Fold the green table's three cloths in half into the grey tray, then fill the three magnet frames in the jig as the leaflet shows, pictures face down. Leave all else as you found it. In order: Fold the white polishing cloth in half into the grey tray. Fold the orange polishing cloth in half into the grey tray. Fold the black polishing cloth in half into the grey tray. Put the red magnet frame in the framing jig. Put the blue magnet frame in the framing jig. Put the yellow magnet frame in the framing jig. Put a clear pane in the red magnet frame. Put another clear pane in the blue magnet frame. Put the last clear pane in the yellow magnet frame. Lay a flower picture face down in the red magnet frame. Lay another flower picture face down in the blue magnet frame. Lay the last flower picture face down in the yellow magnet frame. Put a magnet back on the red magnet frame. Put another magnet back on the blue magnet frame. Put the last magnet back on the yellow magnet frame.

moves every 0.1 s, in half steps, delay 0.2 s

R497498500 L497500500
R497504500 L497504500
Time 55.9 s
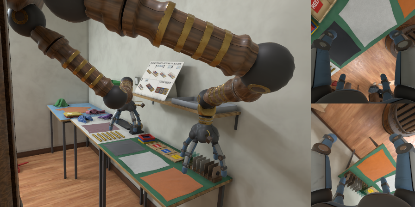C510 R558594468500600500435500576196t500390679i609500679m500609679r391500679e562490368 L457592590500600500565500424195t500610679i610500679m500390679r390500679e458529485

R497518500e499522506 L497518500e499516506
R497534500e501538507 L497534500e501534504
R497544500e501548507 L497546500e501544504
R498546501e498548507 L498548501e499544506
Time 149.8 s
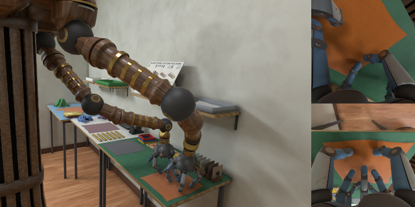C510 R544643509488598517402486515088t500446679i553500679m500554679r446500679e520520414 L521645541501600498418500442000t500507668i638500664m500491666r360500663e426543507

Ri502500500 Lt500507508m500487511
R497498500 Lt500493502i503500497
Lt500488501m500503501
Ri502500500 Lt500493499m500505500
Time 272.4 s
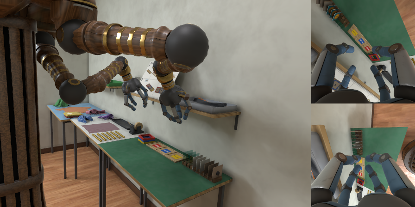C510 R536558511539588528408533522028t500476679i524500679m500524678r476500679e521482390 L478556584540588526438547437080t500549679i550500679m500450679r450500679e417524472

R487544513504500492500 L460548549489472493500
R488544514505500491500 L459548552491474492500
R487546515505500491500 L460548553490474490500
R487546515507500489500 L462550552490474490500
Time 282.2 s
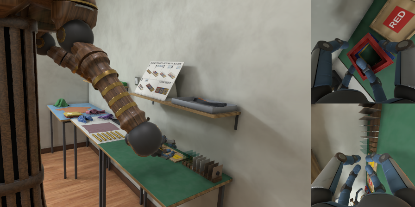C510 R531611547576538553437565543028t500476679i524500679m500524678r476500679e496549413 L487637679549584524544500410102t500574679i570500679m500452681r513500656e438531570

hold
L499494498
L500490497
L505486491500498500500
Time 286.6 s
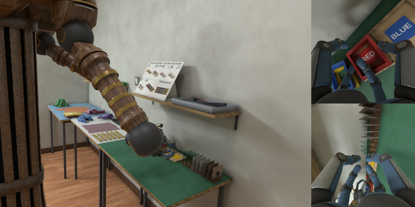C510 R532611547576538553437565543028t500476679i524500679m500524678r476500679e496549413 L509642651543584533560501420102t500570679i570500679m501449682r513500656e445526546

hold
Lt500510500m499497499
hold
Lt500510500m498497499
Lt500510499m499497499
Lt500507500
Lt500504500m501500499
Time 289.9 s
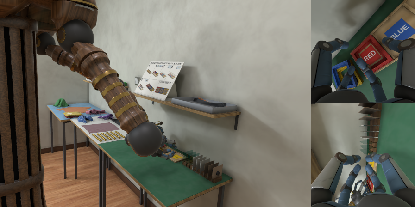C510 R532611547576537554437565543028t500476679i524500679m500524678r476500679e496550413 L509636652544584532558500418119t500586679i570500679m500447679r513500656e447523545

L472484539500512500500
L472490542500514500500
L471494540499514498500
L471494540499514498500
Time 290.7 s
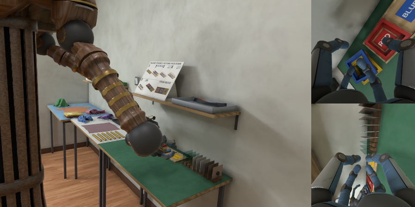C510 R532611547576538554437565543028t500476679i524500679m500524678r476500679e496549413 L498632669549584523541500409119t500586679i570500679m500447679r513500656e444526560

L473506541502508499500
L476508534502504499500
L481510528500504500500
L485508519
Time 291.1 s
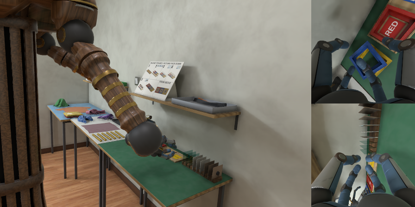C510 R531611547576538554437565543028t500476679i524500679m500524678r476500679e496549413 L492634678551584519535500406119t500586679i570500679m500447679r513500656e439529572

L490504513
L495502506
hold
L497498500
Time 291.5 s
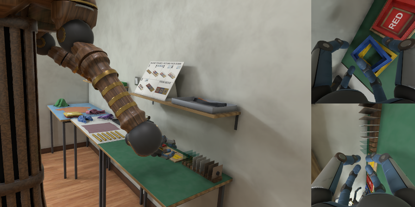C510 R532611547576538553437565543028t500476679i524500679m500524678r476500679e496549413 L490636682551584518534500406119t500586679i570500679m500447679r513500656e437530576

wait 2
Lt500499500
L497502500
L497506500
L497508500
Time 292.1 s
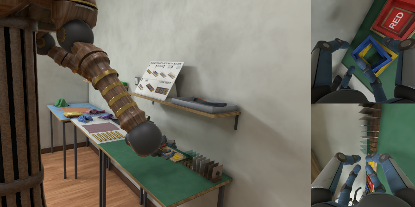C510 R532611547576538554437565543028t500476679i524500679m500524678r476500679e496549413 L490636682551584519534500406119t500586679i570500679m500447679r513500656e437530576

L497510500
L497512500
L497512500e494500515
L497512500
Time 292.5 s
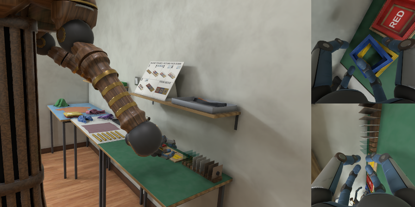C510 R532611547576538554437565543028t500476679i524500679m500524678r476500679e496549413 L490638682551584519534500406118t500585679i570500679m500447679r513500656e436531577

L499510498
L498508497
L498504497
hold
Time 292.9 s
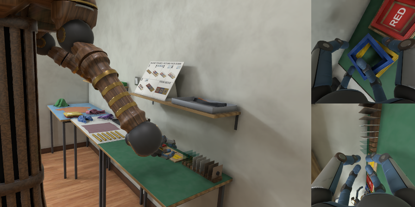C510 R532611547576538553437565543028t500476679i524500679m500524678r476500679e496549413 L491641681551584519534500406118t500585679i570500679m500447679r513500656e435531579

L499500498
hold
hold
hold
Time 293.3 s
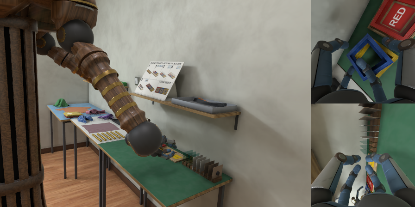C510 R532611547576538553437565543028t500476679i524500679m500524678r476500679e496549413 L491641681551584519534500406118t500585679i570500679m500447679r513500656e435532578

Lt500486501
hold
Lt500486500
Lt500487499
Lt500486499
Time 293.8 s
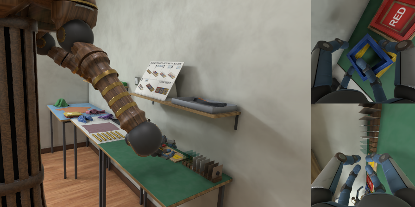C510 R532611547576538553437565543028t500476679i524500679m500524678r476500679e496549413 L491641681551584519534500406105t500572679i570500679m500447679r513500656e435532578

Lt500486498m500503499
Lt500486498m500506499
Lt500486498m499508499
Lt500487498m499508499
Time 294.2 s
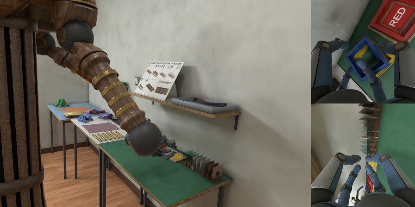C510 R532611547576538553437565543028t500476679i524500679m500524678r476500679e496549413 L491641681551584519534500406102t500564679i570500679m500442680r513500656e435532578

Lt500487498m499508499
hold
hold
hold
L497492500
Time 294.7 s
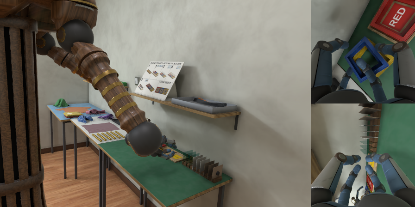C510 R532611547576538553437565543028t500476679i524500679m500524678r476500679e496549413 L491641681551584519534500406102t500560679i570500679m500438681r513500656e435532578

L499486498
L502478493
L508472484
L516478472500498500500
L523488462500496500500
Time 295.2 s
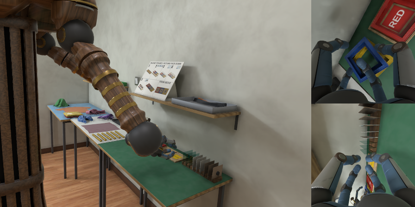C510 R531611547576538553437565543028t500476679i524500679m500524678r476500679e496549413 L491638680551584519534500406102t500559679i570500679m499437681r513500656e437530575

L527494459500494500500
L527496459500494500500e516490465
L525496458500494500500e516488465
L525496458500492500500
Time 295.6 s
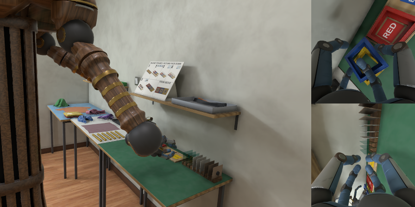C510 R532611547576537553437565543028t500476679i524500679m500524678r476500679e496549413 L497636672550584520537500407102t500559679i570500679m499437681r513500656e441529566

L525498458500492500500
L525498458500492500500
L525498458500494500500
L527498456500494500500
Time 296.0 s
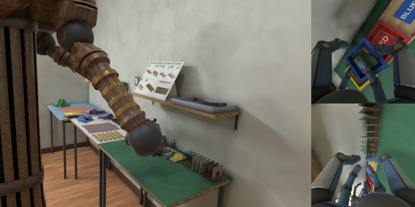C510 R532611547576538553437565543028t500476679i524500679m500524678r476500679e496549413 L503636663549584523542500409102t500559679i570500679m499437681r513500656e444527556

L525498458500492500500e510488470
L525498458500492500500e510486470
L524500459500494500500e508490474
L525500458500494500500
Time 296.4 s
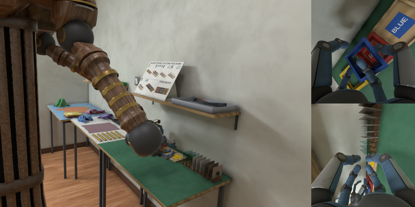C510 R532611547576538553437565543028t500476679i524500679m500524678r476500679e496549413 L509635653548584526548500412102t500559679i570500679m499437681r513500656e446525548

L525498458500492500500
L525498458500492500500
L525502458500494500500
L525502458501494502500
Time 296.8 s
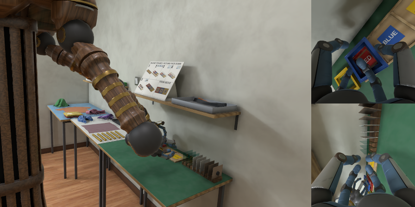C510 R532611547576538553437565543028t500476679i524500679m500524678r476500679e496549413 L515636644546584529552501415102t500559679i570500679m499437681r513500656e447523540

L525502458501494502500
L525502458501494502500e506486485
L525504458501494502500e506486488
L525506460503494500500e505488491
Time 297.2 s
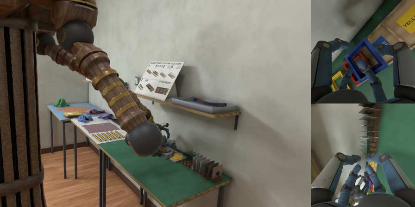C510 R532611547576538553437565543028t500476679i524500679m500524678r476500679e496549413 L521637635544584532556502417102t500559679i570500679m499437681r513500656e448521535

L521508466503496500500
L517508469501498502500
L511506479501500502500
L507504487503500500500
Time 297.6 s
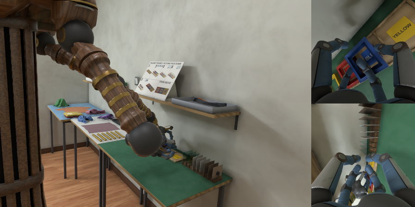C510 R532612547576538553437565543028t500476679i524500679m500524678r476500679e496550413 L527638628542584535559503419102t500559679i570500679m499437681r513500656e449519532

L501502494
L498500497
hold
hold
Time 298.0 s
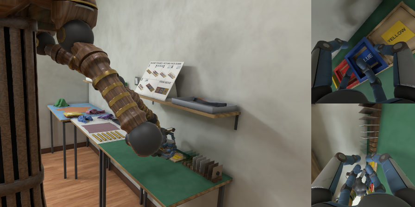C510 R531611547576538554437565543028t500476679i524500679m500524678r476500679e496550413 L529640624541584536559505420102t500558679i570500679m500437681r513500656e449519531

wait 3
L497500500500500500500
L496502498501500502500
L498502497501498502500
L499502498501498502500
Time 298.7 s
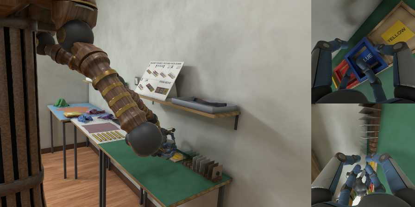C510 R531611547576537553437565543028t500476679i524500679m500524678r476500679e496550413 L529640624541584537559506420102t500558679i570500679m501437681r513500656e449519531

L499502498
L498502497500500500500
L498502497500500500500
hold
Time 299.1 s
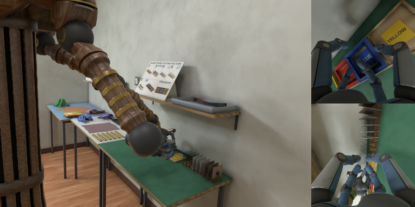C510 R532611547576537554437565543028t500476679i524500679m500524678r476500679e496550413 L529640624539584538560508420102t500558679i570500679m501436681r513500656e449519531

hold
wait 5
L498500497
L498500497499498498500
hold
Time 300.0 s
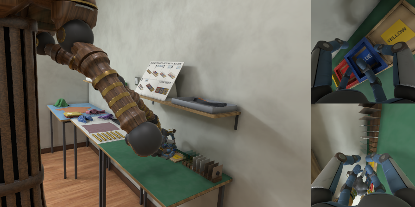C510 R531611547576538554437565543028t500476679i524500679m500524678r476500679e496550413 L529641624539584539560509421102t500558679i570500679m501436681r513500656e449519531

L497498500
hold
hold
hold
hold
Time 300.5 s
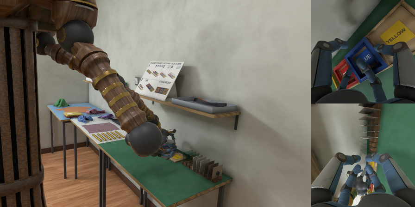C510 R532611547576538553437565543028t500476679i524500679m500524678r476500679e496550413 L529641623539584539561508421102t500558679i570500679m499436681r513500656e449519531

hold
L494496499
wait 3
Lt500510500m500493500
Lt500511500m500492500
Lt500512501
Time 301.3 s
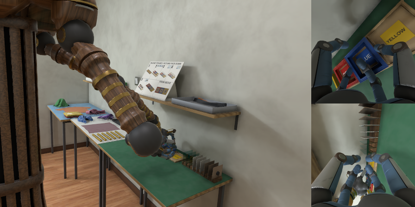C510 R532611547576538553437565543028t500476679i524500679m500524678r476500679e496550413 L529641623539584539561508421102t500558679i570500679m499436681r513500656e449519531

Lt500507500m500492500
Lt500501500m499492500
Lt500498499
L496498501500500500500m499500500
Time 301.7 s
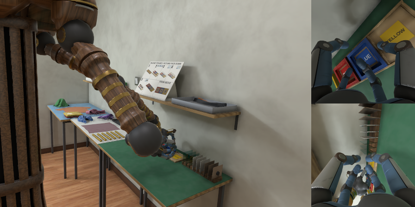C510 R532611547576537553437565543028t500476679i524500679m500524678r476500679e496550413 L529640623539584539561508421118t500570679i570500679m500432681r513500656e449519531

Lt500498500m499505501
L497498500m499506500
Lm499507500
Lm498508499
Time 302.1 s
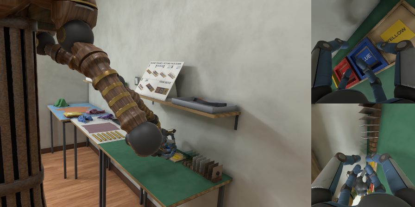C510 R531611547576538554437565543028t500476679i524500679m500524678r476500679e496550413 L529640623539584539561508421121t500568678i570500679m499427681r513500656e449519531

hold
hold
L495492504m499501501
L490484510m499498501
